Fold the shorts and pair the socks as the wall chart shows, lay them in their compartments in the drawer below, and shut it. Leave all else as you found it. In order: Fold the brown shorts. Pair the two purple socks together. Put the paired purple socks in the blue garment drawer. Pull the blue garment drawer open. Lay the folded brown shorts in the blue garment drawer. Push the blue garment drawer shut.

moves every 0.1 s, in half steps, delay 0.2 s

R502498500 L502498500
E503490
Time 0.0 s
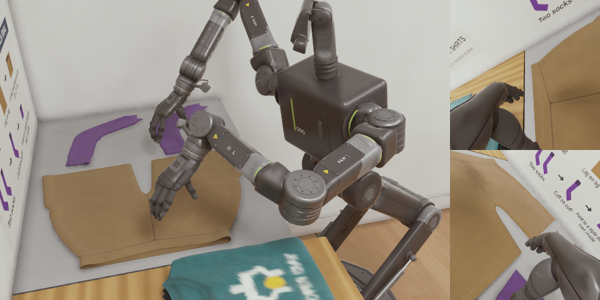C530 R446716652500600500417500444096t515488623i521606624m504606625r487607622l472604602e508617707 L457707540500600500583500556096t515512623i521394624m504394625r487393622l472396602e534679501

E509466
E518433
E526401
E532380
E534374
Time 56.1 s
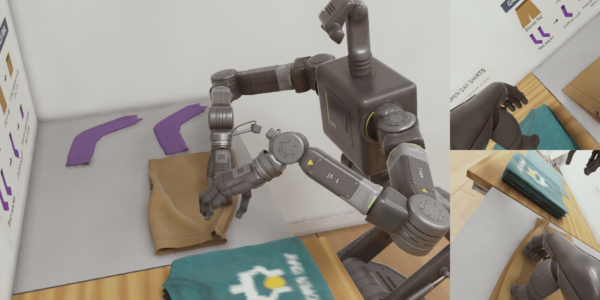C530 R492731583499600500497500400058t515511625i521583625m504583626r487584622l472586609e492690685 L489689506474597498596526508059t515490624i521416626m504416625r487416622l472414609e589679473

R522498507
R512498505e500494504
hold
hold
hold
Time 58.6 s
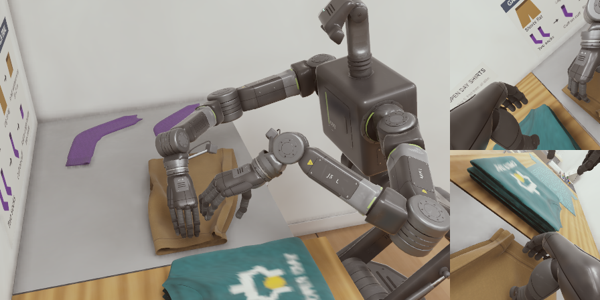C530 R465729546501600500522500403065t515507625i521587625m504587626r487588622l473589609e491686639 L489689506474597498596526508059t515490624i521416626m504416625r487416622l472414609e589679473

hold
R502500502
R502506502
R502508502
R502506502
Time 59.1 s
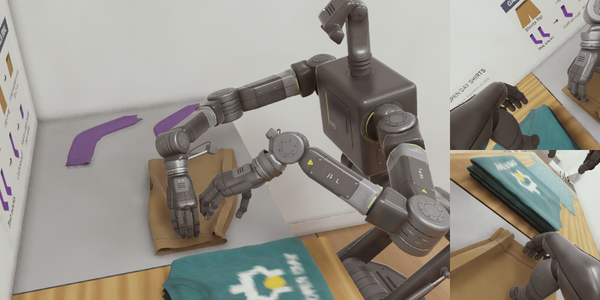C530 R465729546500600500522500403065t515507625i521587625m504587626r487588622l473589609e491686639 L489689506474597498596526508059t515490624i521416626m504416625r487416622l472414609e589679473

R502506502
R502506502
R502506502
R502506502
R502506504
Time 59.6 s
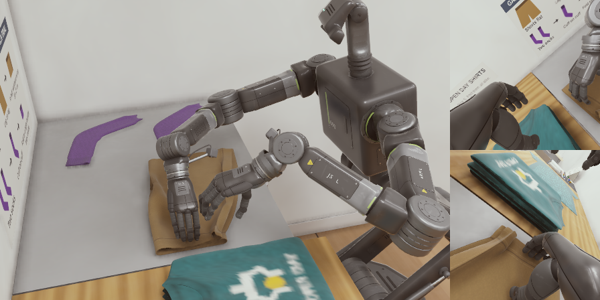C530 R465732546500600500522500403065t515507625i521587625m504587626r487588622l473589609e491688639 L489689506474597498596526508059t515490624i521416626m504416625r487416622l472414609e589679473

R502508504
Rm501500500
hold
Rm501501500
R502508504t501499500
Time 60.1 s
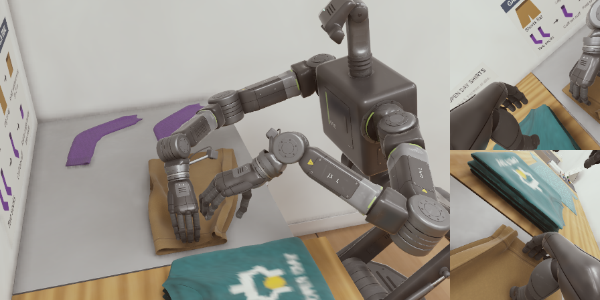C530 R465733546500600499522499402065t515507625i521587625m504587625r487588622l473589609e491688639 L489689506474597498596526508059t515490624i521416626m504416625r487416622l472414609e589679473

hold
hold
Rt500499499i499500500
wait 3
Rt500502500r500498500l500499500
Ri500499500m500499501
R500506506t500504501i500497500m500497501r500498500
R500508508t501508500m500498500r500495500l499497499
R500508510t501518499i500491500m500496500r500495500
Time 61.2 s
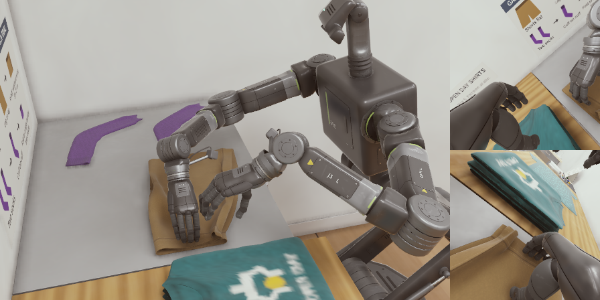C530 R465733546500600499522499403065t515507624i521586625m504587625r487586622l474585610e491689639 L489689506474597498596526508059t515490624i521416626m504416625r487416622l472414609e589679473

R499508512t502531495i500484499m500492499
Rt503539489i500477497m500487498r500496500l500498499
R500508510t502527492i500480497m500487499r500493500l500494500
R500508510t501511497i500487498r500492500l500493500
R497506512t499494503i500498500m500498501r500496500l500496500
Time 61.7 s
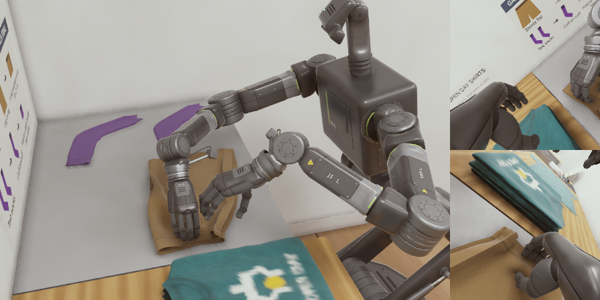C530 R465733547500600499522499403016t517543618i521571624m504576623r487580622l473581609e491689640 L489689506474597498596526508059t515490624i521416626m504416625r487416622l472414609e589679473

Rt498481507i500505502r500498500
R500506510t498472507i500511502m500505502r500503500l500503500
R500506510t499480505i500507502m500501502r500499500l500499500
R500506510t499487502i500509502m500502502r500501500l500501500
R500508508i500506501m500499501r500497500l500498500
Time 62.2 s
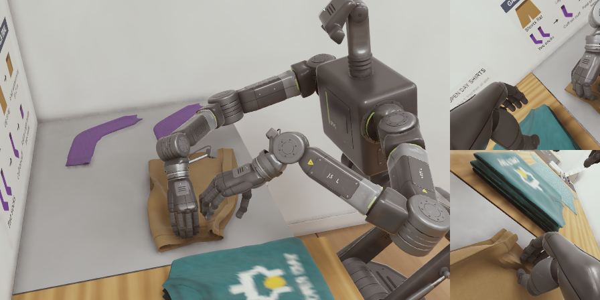C530 R465733548500600499522499403024t516532622i521567624m504573624r487575622l473576609e490689641 L489689506474597498596526508059t515490624i521416626m504416625r487416622l472414609e589679473

R500508508r500498500
R500510510t500501500i500501500m500497500r500497500l500497500
R500508510t500505500i500498500m500499500r500494500l500494500
R497508512t501517497i500492499m500495499r500495500
Rt503531490i500484496m501491498
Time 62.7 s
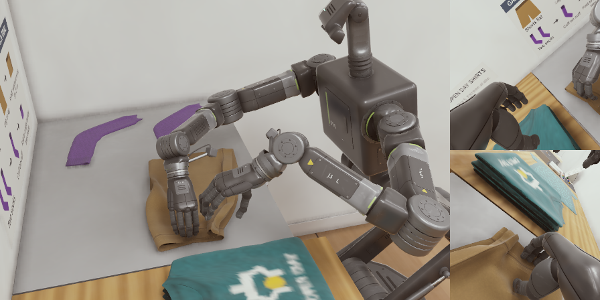C530 R465733549500600499522499403038t515521624i521572625m504575625r487572622l472574609e490689642 L489689506474597498596526508059t515490624i521416626m504416625r487416622l472414609e589679473

R499508512t505541480i500476492m501486496r500498500l500498500
R500508510t504530485m500488497r500497500l500497500
R500506510t502516492i499485495r500495500l500495500
R500506510t502511496i498485496m500495499l500495500
R500508510t502509497i499486496r500495500l500496500
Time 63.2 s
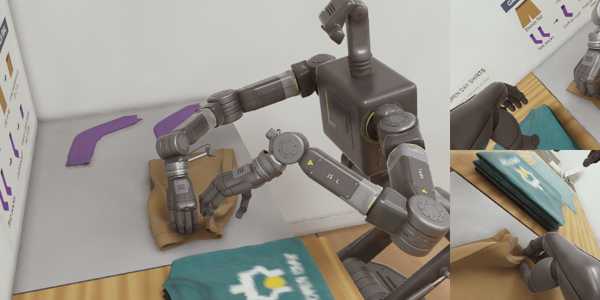C530 R464733551500600499522499403000t516548616i522563623m504564623r487566622l472568609e490689644 L489689506474597498596526508059t515490624i521416626m504416625r487416622l472414609e589679473

R500508510t502509497i499485496m500495499r500496500l500496500
R498508510t502509497r500496500
R499510512l500498500
R497510512t503513494i500483494m501494499r500497500l500498500
R497510512t503514494r500497499
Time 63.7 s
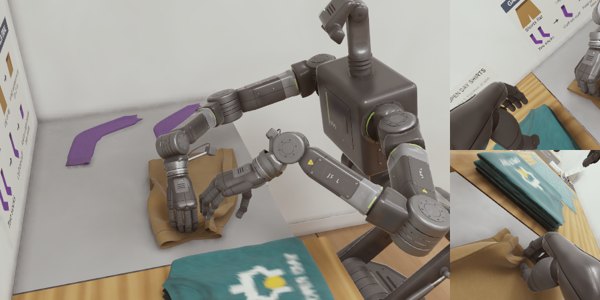C530 R464733552500600499522499403000t516547619i520562625m504562623r487561622l472562609e490690644 L489689506474597498596526508059t515490624i521416626m504416625r487416622l472414609e589679473

R497510512t503518491i499480493m501492498l500498500
R499510512t504523486i498477490m500490496r500497499
R499510512t504525485i498475490m500489496l500498500
R497508512t505526483i501474489
R497508512t505527483i500473489m501489496r500498500
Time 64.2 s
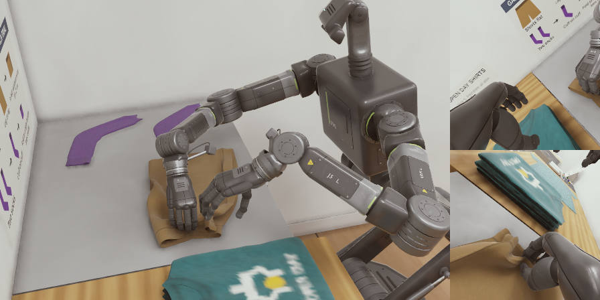C530 R464733553500600499523499403000t515548619i519562625m504561624r487558621l472559609e490690645 L489689506474597498596526508059t515490624i521416626m504416625r487416622l472414609e589679473

R500510510t503527482m501489495r500497500l501498500
R500510510i498473488
Rt505528483i499472488m501489496
Rl500499500
R500508508t504528482m500488495r500498500
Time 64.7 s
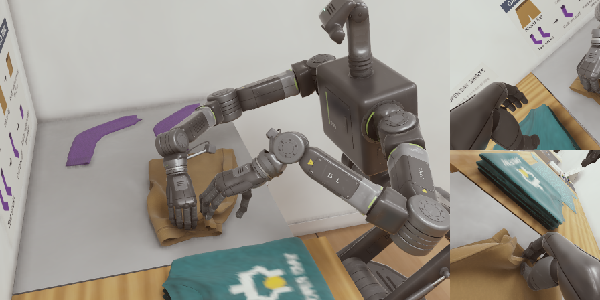C530 R464732554500600499522499403000t516549619i522561626m504559624r487555622l473557609e489690646 L489689506474597498596526508059t515490624i521416626m504416625r487416622l472414609e589679473

Rt505529481i497471487l500498500
Rm501487495r500497500
hold
hold
Rt505530480i497470486m501487494l500499500
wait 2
R502502508
R500494510
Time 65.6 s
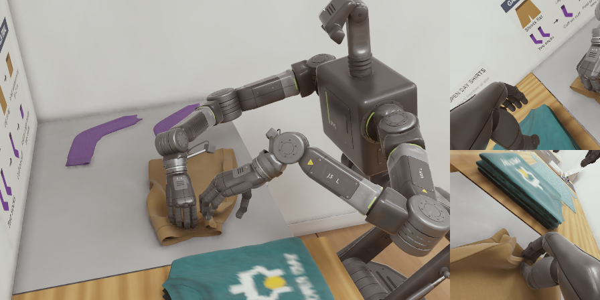C530 R464732554500600499522499403000t517549620i522561626m504558625r487553622l473554609e489690647 L489689506474597498596526508059t515490624i521416626m504416625r487416622l472414609e589679473

R499486512500500500500r501498499
R499478512498500500500
R499472512496500500500
R499472512496500500500r500499500
R499472516496500500500
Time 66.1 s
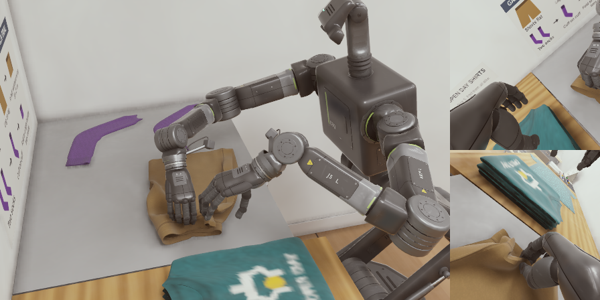C530 R463728556501600498522498403000t517549620i523561626m504558625r488552622l473553609e489688649 L489689506474597498596526508059t515490624i521416626m504416625r487416622l472414609e589679473

R497470518494500498500
R497470520492500498500
R497472520490500498500
R497474520490500498500
R497474520492500498500
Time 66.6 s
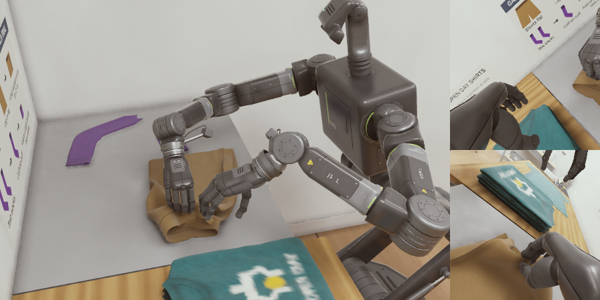C530 R462721560502600492522492403000t517549620i523561626m504558625r488552622l473553609e488688655 L489689506474597498596526508059t515490624i521416626m504416625r487416622l472414609e589679473

R497476520494500498500
R499478520494500498500
R497482520494500500500
R497486516494500500500
R500490510
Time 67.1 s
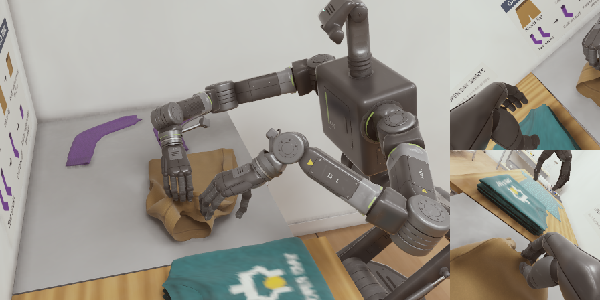C530 R462716564503599486522485404000t517549620i523561626m504558625r488552622l473553609e488688660 L489689506474597498596526508059t515490624i521416626m504416625r487416622l472414609e589679473

hold
hold
hold
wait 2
R500488508496500500500
R497480514494500498500
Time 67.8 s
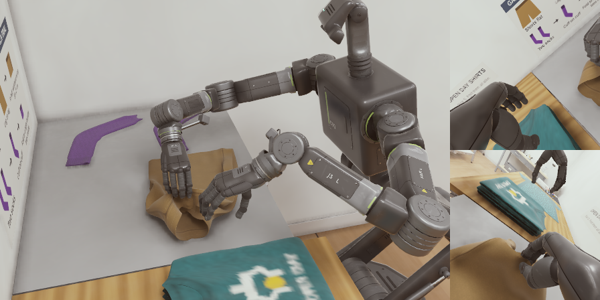C530 R461715565504599484522484404000t517549620i523561626m504558625r488552622l473553609e488688661 L489689506474597498596526508059t515490624i521416626m504416625r487416622l472414609e589679473

R497474520492500498500e499494520
R497472522490500498500e499494522
R495470524490500498500
R495470526490500498500
R497470526488500497500
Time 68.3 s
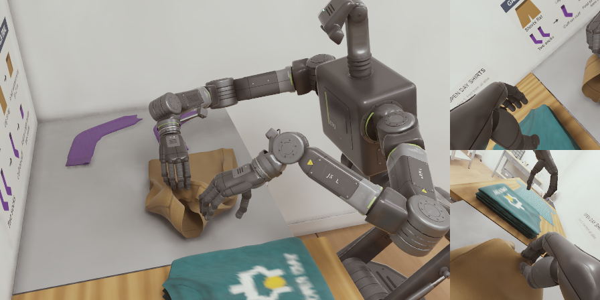C530 R460709569506597477522476405000t517549620i523561627m504558625r488552622l473553609e488687667 L489689506474597498596526508059t515490624i521416626m504416625r487416622l472414609e589679473

R495470528488500497500
R494474532488500497500
R494476534486500497500
R494478536486500497500
R494482536486500497500
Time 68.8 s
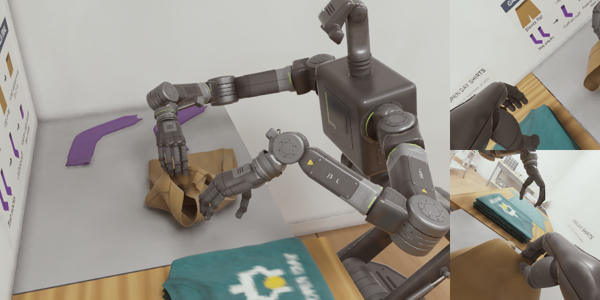C530 R459702576508594466521466408000t517550620i523561627m504558625r488552622l473553609e489689674 L489689506474597498596526508059t515490624i521416626m504416625r487416622l472414609e589679473

R492488538486500495500
R492492540484500495500
R492498542482500495500
R492500542480500495500
R492502542480500495500e517524531
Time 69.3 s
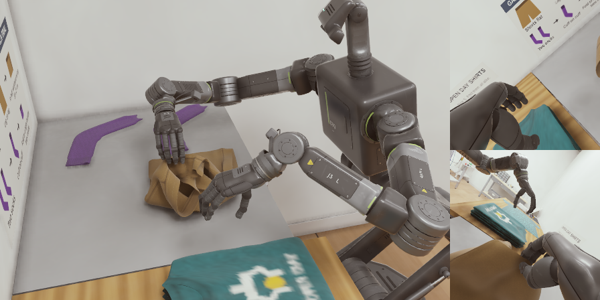C530 R457699586511588454519452414000t517550619i523561627m504558625r488552622l473553609e492694682 L489689506474597498596526508059t515490624i521416626m504416625r487416622l472414609e589679473

R492502542480500495500e518522531
R494502542480500497500
R494506542480500497500
R494508542482500495500
R494510538482500495500
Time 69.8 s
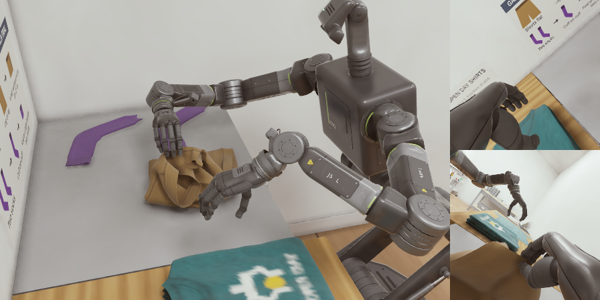C530 R454700596514577438517437424000t517550619i523561627m504558625r488552622l473553609e497701690 L489689506474597498596526508059t515490624i521416626m504416625r487416622l472414609e589679473

R494510538484500495500
R494512536484500495500
R494512534486500497500
R494514532488500497500
R497512528488500497500i496469486
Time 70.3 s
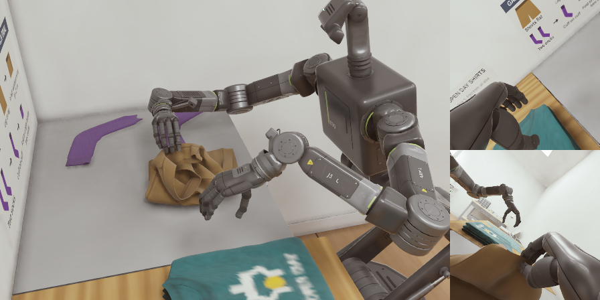C530 R453703605516567428514426435000t517550619i523561627m504558625r488552622l473553609e501707693 L489689506474597498596526508059t515490624i521416626m504416625r487416622l472414609e589679473

R497512524490500498500
R499508516r500499500l500499500
R502502506498498500500t504530480m501486493
hold
hold
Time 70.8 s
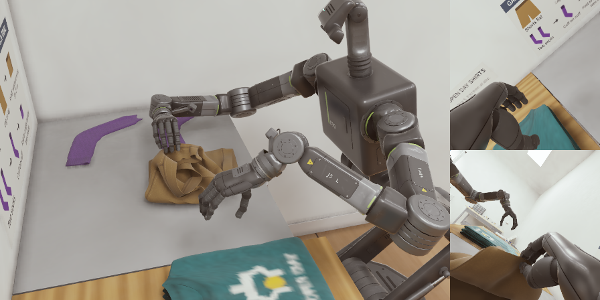C530 R452706610517562423513421440000t517550620i523561627m504558625r487551622l473553609e504710694 L489689506474597498596526508059t515490624i521416626m504416625r487416622l472414609e589679473

Rr500499500
hold
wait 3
L498496510500508500500t500501500i500499500m500499500r500499500l500498500
L491492518500514502500t500503500i500497500m500498500r500497500l500497500
L487492521500520502500
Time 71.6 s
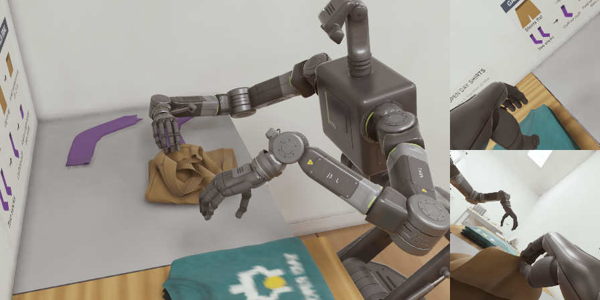C530 R452706609518562423514421440000t517550620i523561627m505558626r487551622l473552609e503710694 L489689507474597499596526506059t515490624i521416626m504416625r487416622l472413609e589679473

L485492525500522502500m500498500
L485492527500524502500t500503500i500497500m500497500r500497500l501498499
L485492529500526502500
L482492535502528502500t500504500i500496500m500496500r500496500l500496499
L480494537502528502500i500498500l499496499
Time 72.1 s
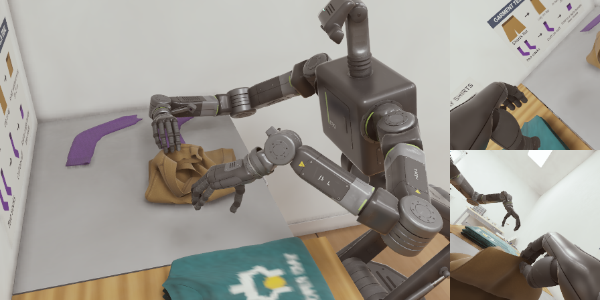C530 R452706609518562423514421440000t517550620i523561627m505558626r487551622l473552609e503710694 L484688513473596504595527486067t515494624i521411626m504412625r487411622l473411609e584680474

L478494539500530504500t500505500i500496500m500496500r500496500l499494498
L478496541500532504500t500503500i500498500l500497499
L478496545502534502500t500505500i500495500m500495500r500495500l500496498
L478496545502534502500t500503500i500497500m501497500r500497500l500498499
L476496547500534504500t500505500i500495500m501495500r500495500l500496498
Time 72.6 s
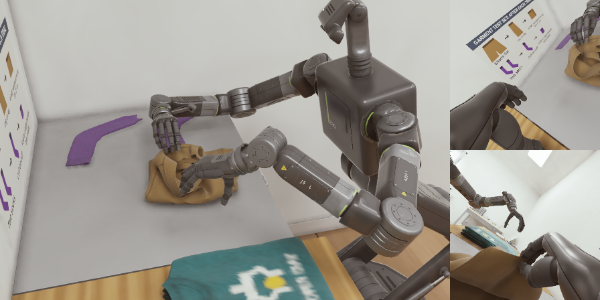C530 R452706609518562423514421440000t517550620i523561627m505558626r487551622l473552609e503710694 L479687523473596512588529463077t515499624i521407626m503408625r487407622l472405607e577682476

L476498549500534504500m500497500r500497500
L473498551502534502500t500504500i500496500m500496500r500496500l499494497
L476500549504534502500m500497500e449504528
L476500549504534502500t500503500i500497500m500496500r500497500l499495498
L477502551504534502500t500503500m500497500r500497500l499495498
